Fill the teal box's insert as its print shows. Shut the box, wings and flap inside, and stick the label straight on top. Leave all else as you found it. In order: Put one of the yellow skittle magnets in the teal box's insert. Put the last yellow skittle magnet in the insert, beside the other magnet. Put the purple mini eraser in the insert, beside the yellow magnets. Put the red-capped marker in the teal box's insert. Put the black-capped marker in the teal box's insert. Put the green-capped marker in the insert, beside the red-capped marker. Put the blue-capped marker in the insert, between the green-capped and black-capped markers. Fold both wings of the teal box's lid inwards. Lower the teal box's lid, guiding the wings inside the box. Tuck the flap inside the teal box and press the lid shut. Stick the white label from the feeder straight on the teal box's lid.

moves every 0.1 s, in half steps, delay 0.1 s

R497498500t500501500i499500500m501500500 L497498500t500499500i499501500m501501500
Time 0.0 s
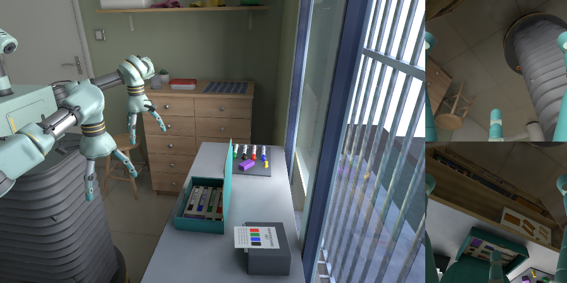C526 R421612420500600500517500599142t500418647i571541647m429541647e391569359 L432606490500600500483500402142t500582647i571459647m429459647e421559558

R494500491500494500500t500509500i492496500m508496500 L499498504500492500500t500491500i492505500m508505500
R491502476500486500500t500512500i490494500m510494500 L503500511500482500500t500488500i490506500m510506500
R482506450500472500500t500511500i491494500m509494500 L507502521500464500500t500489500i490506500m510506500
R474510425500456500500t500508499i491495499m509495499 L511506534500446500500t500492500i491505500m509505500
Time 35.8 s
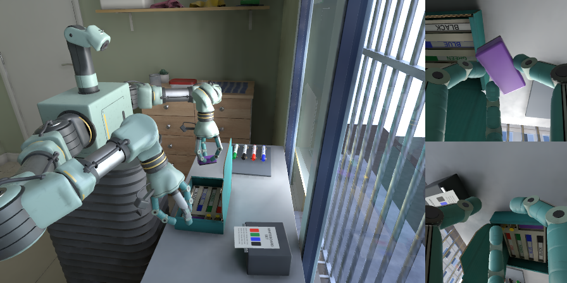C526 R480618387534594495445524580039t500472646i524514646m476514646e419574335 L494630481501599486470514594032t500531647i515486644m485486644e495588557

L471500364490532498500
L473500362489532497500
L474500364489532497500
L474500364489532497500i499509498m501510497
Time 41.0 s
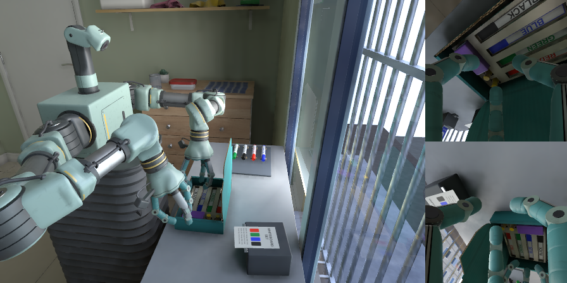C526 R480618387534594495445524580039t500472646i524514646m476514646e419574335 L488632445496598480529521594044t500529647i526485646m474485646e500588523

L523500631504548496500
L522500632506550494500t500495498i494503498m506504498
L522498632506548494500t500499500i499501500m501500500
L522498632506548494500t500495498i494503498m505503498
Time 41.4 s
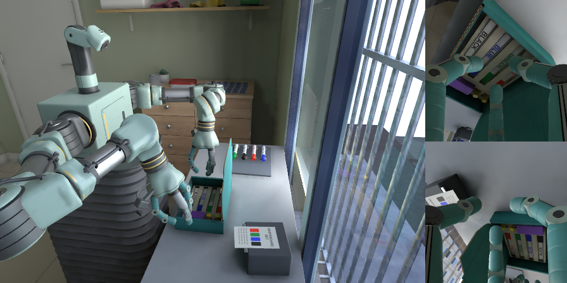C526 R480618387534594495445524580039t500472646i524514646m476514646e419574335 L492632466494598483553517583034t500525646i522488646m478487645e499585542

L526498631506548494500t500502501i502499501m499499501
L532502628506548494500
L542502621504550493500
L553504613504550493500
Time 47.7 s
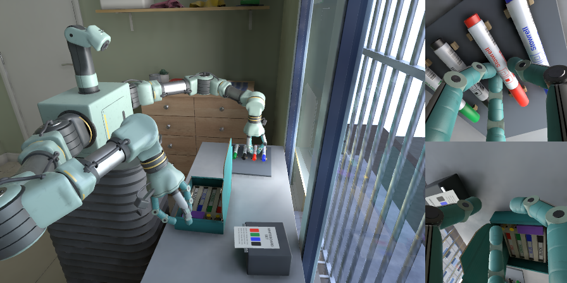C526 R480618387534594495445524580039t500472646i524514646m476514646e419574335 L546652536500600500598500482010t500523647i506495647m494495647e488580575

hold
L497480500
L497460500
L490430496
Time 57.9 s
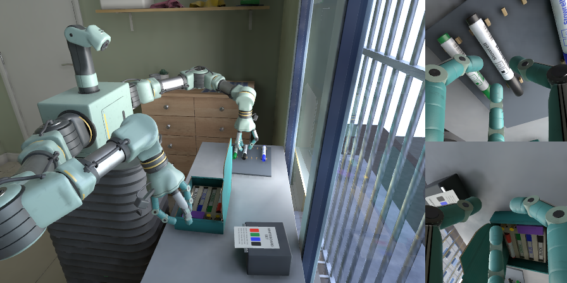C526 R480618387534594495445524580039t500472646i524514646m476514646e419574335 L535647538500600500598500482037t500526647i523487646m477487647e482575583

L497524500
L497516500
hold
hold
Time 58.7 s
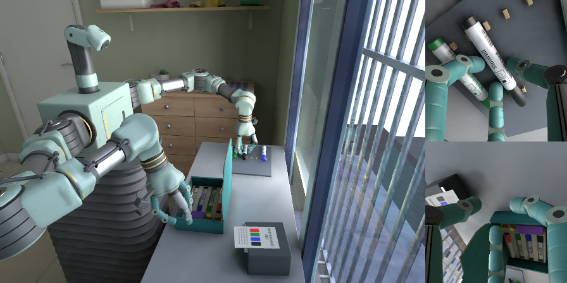C526 R480618387534594495445524580039t500472646i524514646m476514646e419574335 L535652538500600500598500482030t500523647i521488646m480489647e483578583

Lt500495500i496502500m504502500
Lt500500499i496502500m504502500
Lt500501499i496502500m504503500
Li496503500m505503500
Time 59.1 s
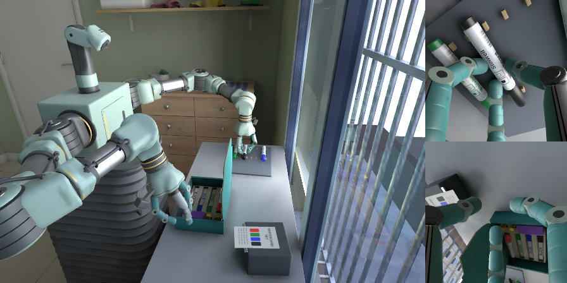C526 R480618387534594495445524580039t500472646i524514646m476514646e419574334 L535652538500600500598500482024t500520647i517490647m483490647e483578583

Li496503500m505503500
Li495503500m501501500
hold
Lt500498500i498501499m503502499
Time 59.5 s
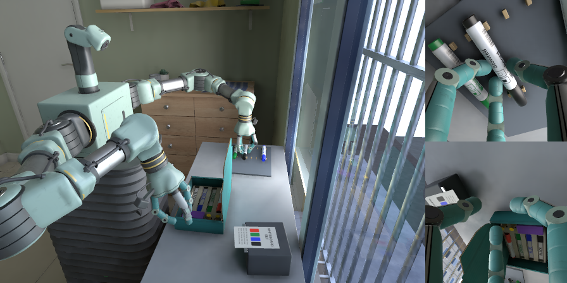C526 R480618387534594495445524580039t500472646i524514646m476514646e419574334 L535652538500600500598500482019t500523647i513493647m487492647e483578583

Lt500495498i495503497m508505496
Lt500494497i495504496m509506495
Lt500493498m507505497
Lt500494498i495504497m505504497
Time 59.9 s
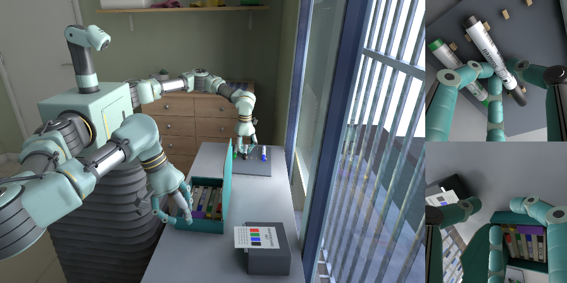C526 R480618387534594495445524580039t500472646i524514646m476514646e419574335 L535652538500600500598500482013t500522646i510493646m492493645e483578583

Lm503504498
Li497503498
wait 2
L499478501
L497456500
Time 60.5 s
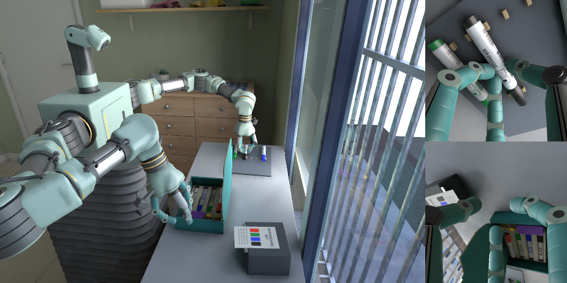C526 R480618387534594495445524580039t500472646i524514646m476514646e419574335 L535652538500600500598500482011t500522646i508494644m494494645e483578583

L490424493e497452497
L475408480e494446500
L450416454
L423440429
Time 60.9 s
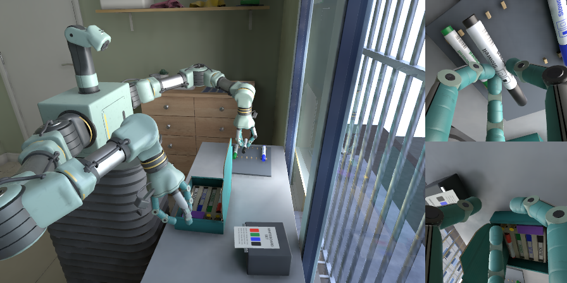C526 R480618387534594495445524580039t500472646i524514646m476514646e419574335 L533641536500600500598500482011t500522646i508494644m494494645e482572583

L404468412
L394484402
L391494399
L390496398
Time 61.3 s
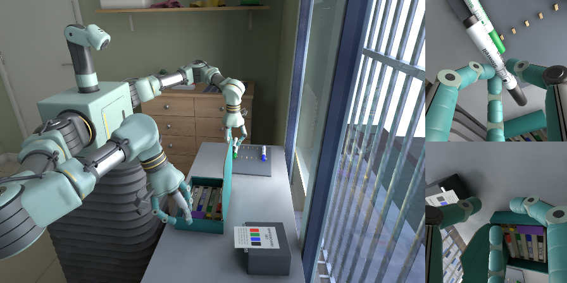C526 R480618387534594495445524580039t500472646i524514646m476514646e419573334 L519635522501600500598499482011t500522646i508494644m494494645e482568582

L394498396
L399496392500498500500
L407498387
L417498380
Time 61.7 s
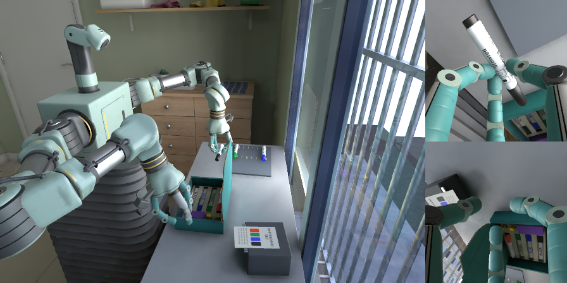C526 R480618387534594495445524580039t500472646i524514646m476514646e419573334 L504635507501600500598499482011t500522646i508494644m494494645e487568575

L430498370
L441496365e548504365
L451496361e539500356
L457498361
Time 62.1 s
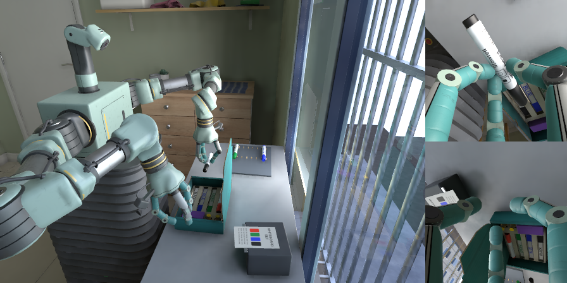C526 R480619387534594495445524580039t500472646i524514646m476514646e419573334 L491635484501600501598500483011t500522646i508494644m494494645e495569556

L460500364
L463502372499498501500
L468512395498498507500
L473524418501498513500
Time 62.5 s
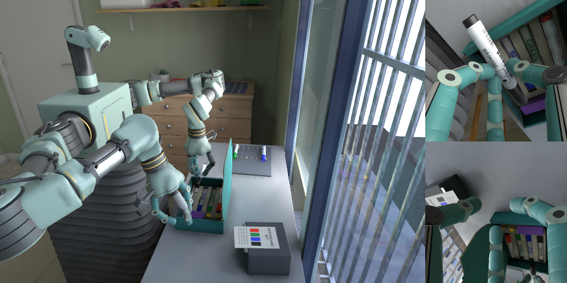C526 R480619387534594495445524580039t500472646i524514646m476514646e419574335 L486635465500600501599500483011t500522646i508494644m494494645e499569533

L478542446502500523500
L482552464502500528500
L486552480502500528500
L490542490502500523500
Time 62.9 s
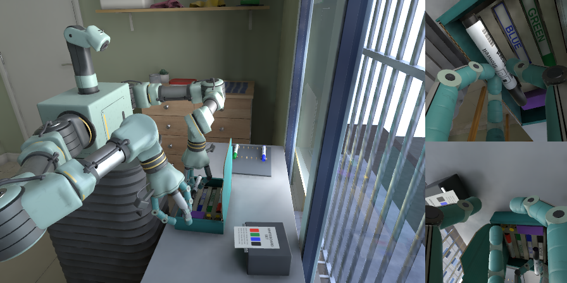C526 R480618387534594495445524580039t500472646i524514646m476514646e419574335 L482642453488599502598513484011t500522646i508494644m494494645e500575521

L493526496
hold
hold
hold
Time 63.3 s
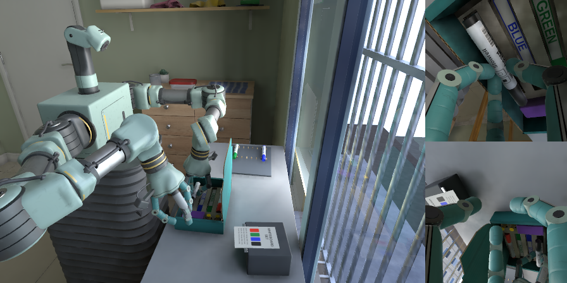C526 R480618387534594495445524580039t500472646i524514646m476514646e419574335 L481647451480598503597520484011t500522646i508494644m494494645e500581519

hold
hold
hold
L499498504
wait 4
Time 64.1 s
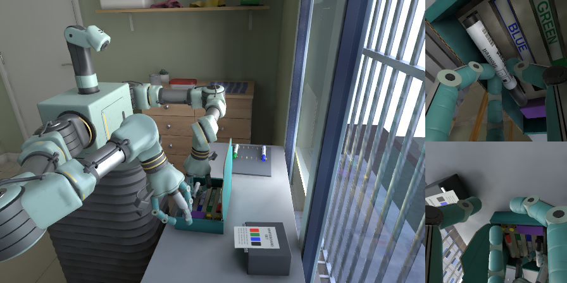C526 R480618387534594495445524580039t500472646i524514646m476514646e419574335 L481647452480598503597520484011t500522646i508494644m494494645e500581519

L499498499
L499498496500498500500
L497500491499498501500
L496502490499496501500
L496504490
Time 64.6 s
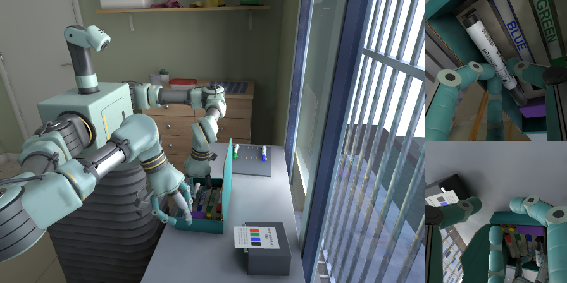C526 R480618387534594495445524580039t500472646i524514646m476514646e419574335 L481647451480598503597520484011t500522646i508494644m494494645e500581519

L497506494
L499506499
hold
hold
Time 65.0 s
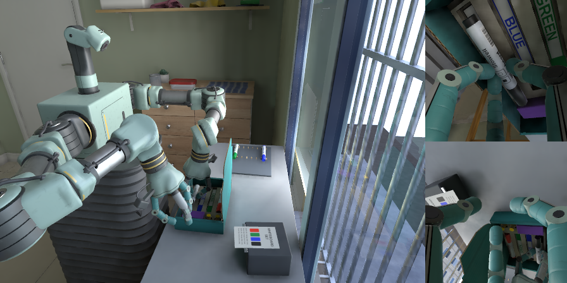C526 R480618387534594495445524580039t500472646i524514646m476514646e419574335 L480648450479598503597521485011t500522646i508494644m494494645e499583518

L499498501499500499500
hold
hold
hold
L501496501t500496499i501501500m499501500
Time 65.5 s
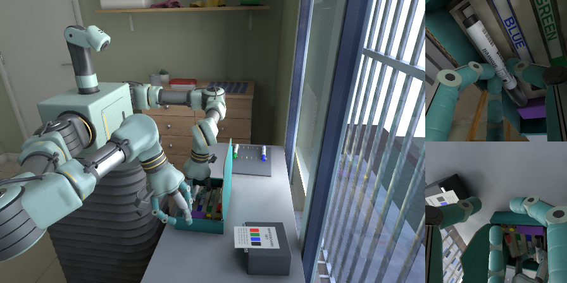C526 R480618387534594495445524580039t500472646i524514646m476514646e419574335 L480649449480598502597521485011t500522646i508494644m494494645e499583518

Lt500499499i508497501m491497501
L501494501t500502500i512495502m487495502
L503480503i512494502m486495502
L507462502i508496501m492496501
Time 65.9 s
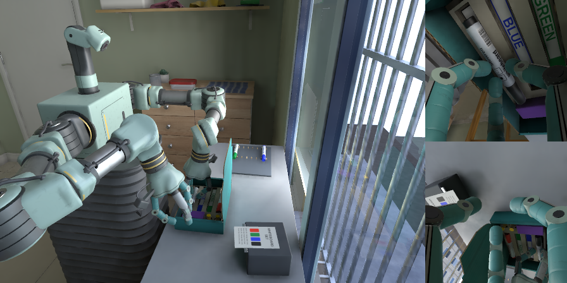C526 R480618387534594495445524580039t500472646i524514646m476514646e419574335 L481648449480598502597520485022t500522646i515491646m485491646e499583518

L514444509499500493500i503498500
L521434519499500484500i501500500
L529436539498502472500
L534446559496504465500t500503500i503499500m497498500
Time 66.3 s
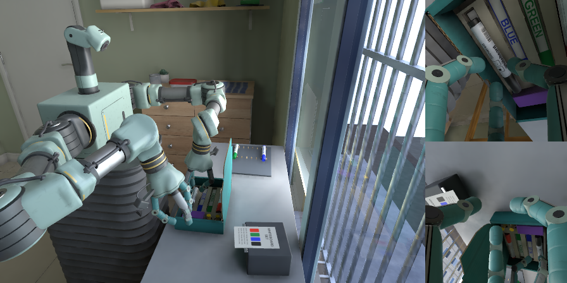C526 R480619387534594495445524580039t500472646i524514646m476514646e419574335 L484640451484599502598516485031t500524647i520488646m480488646e500577519

L534460587496504470500
L533472612498502480500m498499500
L533482629
L533488638500500497500
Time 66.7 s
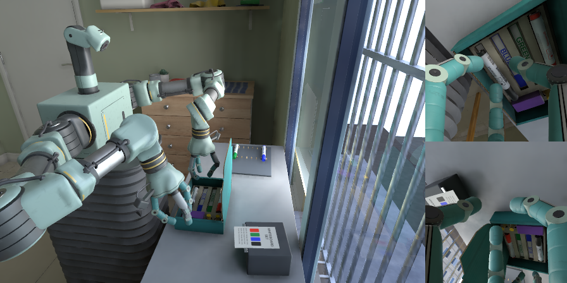C526 R480618387534594495445524580039t500472646i524514646m476514646e419574335 L490634464500600500599500484036t500526647i523487646m477487647e499568531

L533490638
L534492636
L540496634501502501500
L547502632
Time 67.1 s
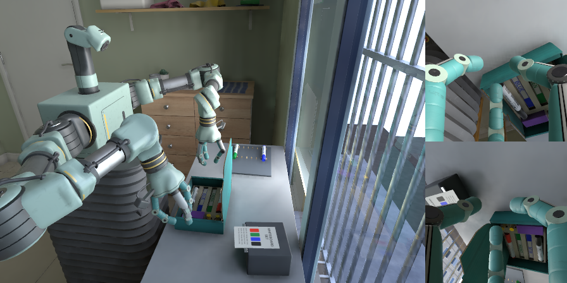C526 R480618387534594495445524580039t500472646i524514646m476514646e419574335 L496633486500600500599499483037t500526647i523487646m477487647e496567553

L553508630
L559510627
L564514624
L567514624
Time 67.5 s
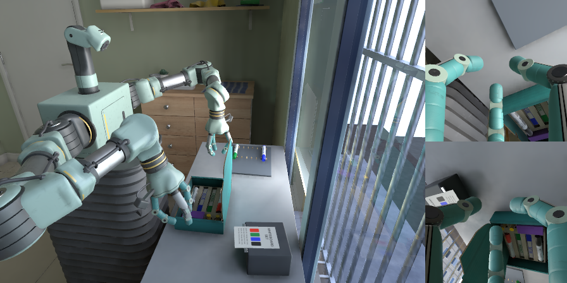C526 R480618387534594495445524580039t500472646i524514646m476514646e419574334 L505634506500600500598500483037t500526647i523487646m477487647e488567572

L569516623
L567516621500502500500
L563516614
L558514603
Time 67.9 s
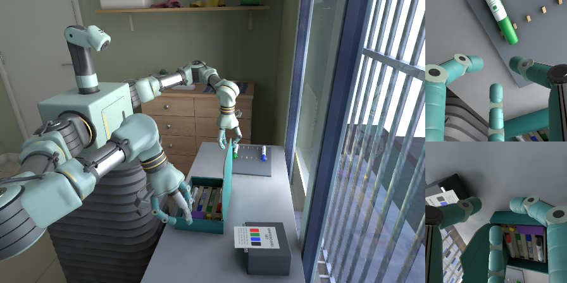C526 R480618387534594495445524580039t500472646i524514646m476514646e419574335 L516637526499600500598501482037t500526647i523487646m477487647e480569584

L545510581
L532506559
L516502534
L507500516
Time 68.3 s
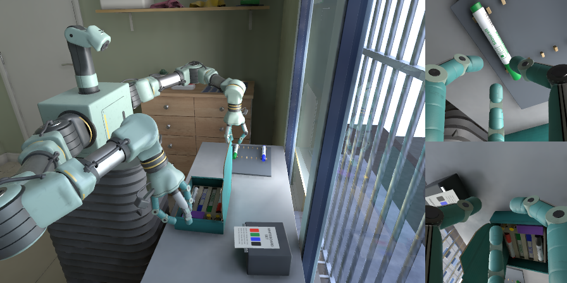C526 R480618387534594495445524580039t500472646i524514646m476514646e419574335 L523639539499600500598501482037t500526647i523487646m477487647e476570590

hold
L499498501500500497500
hold
hold
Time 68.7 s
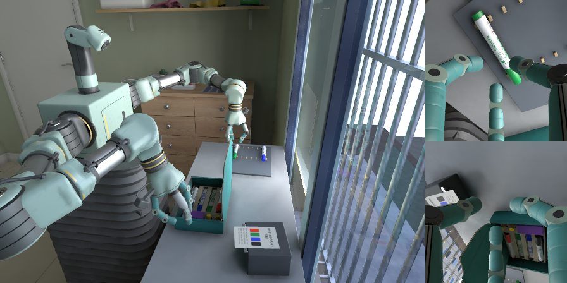C526 R480618387534594495445524580039t500472646i524514646m476514646e419574335 L524639540500600500598500482037t500526647i523487646m477487647e476570590

L499498501500500500500
hold
hold
hold
hold
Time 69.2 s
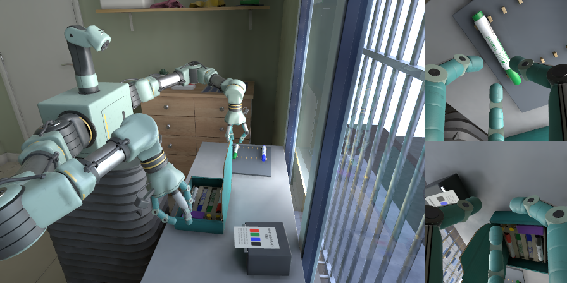C526 R480618387534594495445524580039t500472646i524514646m476514646e419574335 L524639540500600500598500482037t500526647i523487646m477487647e476571591

hold
L497496497
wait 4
L499510501
L499524501
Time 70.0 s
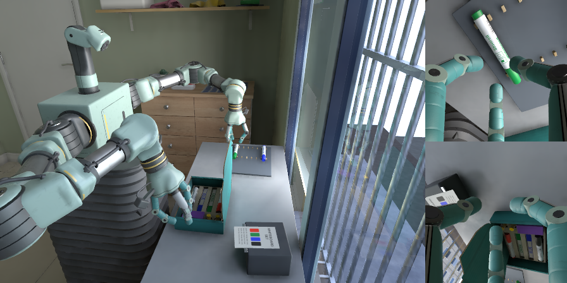C526 R480618387534594495445524580039t500472646i524514646m476514646e419574335 L524639540500600500598500482037t500526647i523487646m477487647e476570590

L499540501
L499548501
L500544500
L497538500
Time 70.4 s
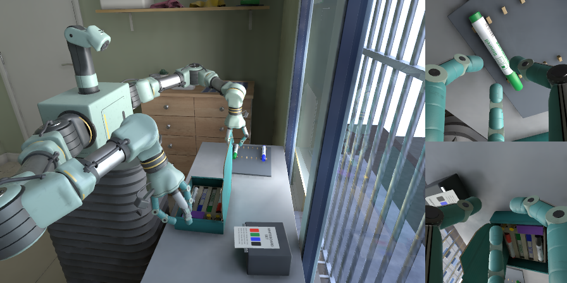C526 R480618387534594495445524580039t500472646i524514646m476514646e419574335 L524645540500600500598500482037t500526647i523487646m477487647e476573590

L497530500
L497526500
hold
hold
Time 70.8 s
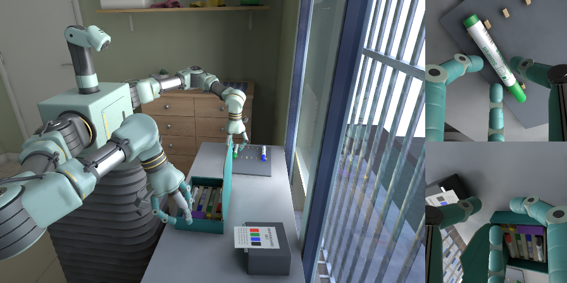C526 R480618387534594495445524580039t500472646i524514646m476514646e419574335 L524650540500600500598500482037t500526647i523487646m477487647e477576590

hold
Lt500496500i497501500m503502500
Lt500495500i496502500m504502500
Lt500495500m504502500
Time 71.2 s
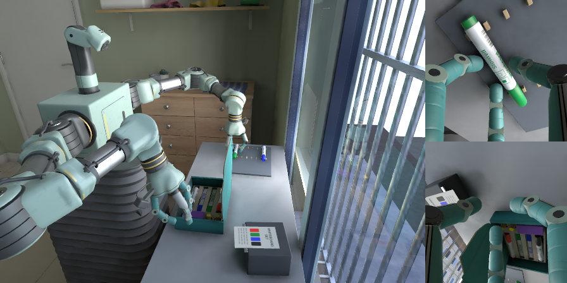C526 R480618387534594495445524580039t500472646i524514646m476514646e419574335 L524652540500600500598500482036t500526647i523487646m478487647e477577590

Lt500495500i496502500m504503500
Lt500495500i496502500m504503500
Lt500500499i496502500m504503500
Lt500501499i496502500m504502500
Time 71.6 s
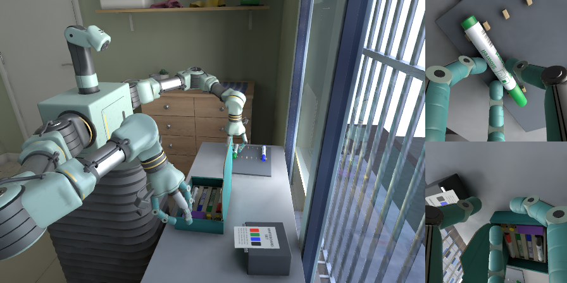C526 R480618387534594495445524580039t500472646i524514646m476514646e419574335 L524652540500600500598500482025t500521647i518490646m482490647e477577590

Li496502500m505503499
Li496502500m505503500
Li496503500m505503500
Li496503500m504503500
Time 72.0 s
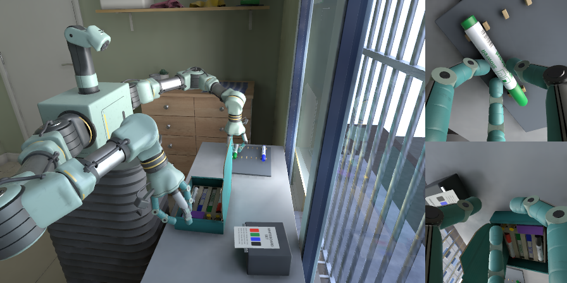C526 R480618387534594495445524580039t500472646i524514646m476514646e419574335 L524652540500600500598500482020t500522646i514491647m487492647e477577590

Lt500500501i496503500m500500499
Li495503500m499500499
Li495503500
Lt500496498i497502498m504503498
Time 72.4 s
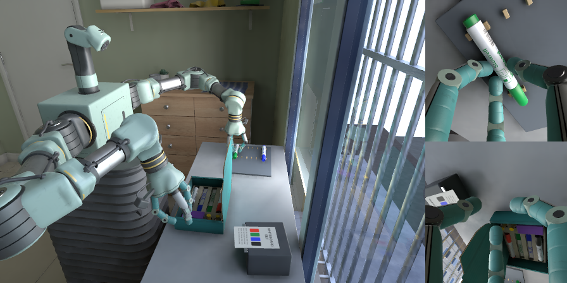C526 R480618387534594495445524580039t500472646i524514646m476514646e419574335 L524652540500600500598500482017t500523647i511493647m489493647e477577590

Lt500492497i495504496m508505497
Li495505496
Li495505496m507505497
hold
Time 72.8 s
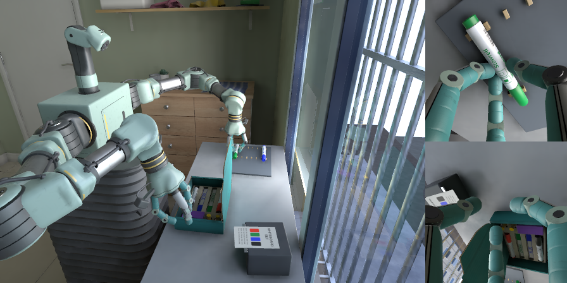C526 R480618387534594495445524580039t500472646i524514646m476514646e419574335 L524652540500600500598500482011t500522647i507494646m492494645e477577590

hold
L499480501m504504498
L497458500
L493428493
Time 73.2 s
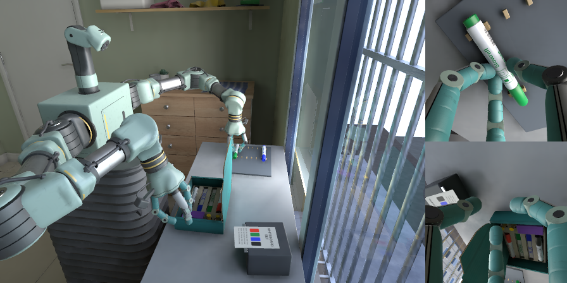C526 R480618387534594495445524580039t500472646i524514646m476514646e419574335 L524651540500600500598500482010t500522647i507495645m493495645e477577590

L483410480
L463416450500500497500
L442438420499500496500e513464479
L424464398500500494500
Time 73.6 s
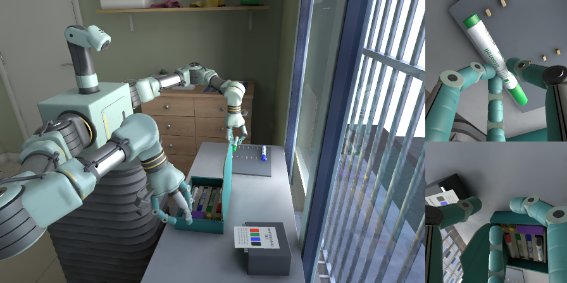C526 R480618387534594495445524580039t500472646i524514646m476514646e419574335 L522640537501600500598499482010t500522647i507495645m493495645e476571590

L416482387500500494500
L413492384500500494500
L414496383497500494500
L420496380497500494500
